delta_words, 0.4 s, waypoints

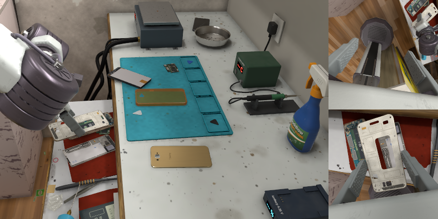R -215 586 703, 36 91 22, 50 1 -86, 75. L -457 228 775, 0 100 0, 81 0 -59, 104. Camera 676, 3 60 80, 100 -5 0

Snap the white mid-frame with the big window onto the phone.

R left 16 down 38 away 72 cw 1 tipright 1 close 5 L away 1 tipaway 0
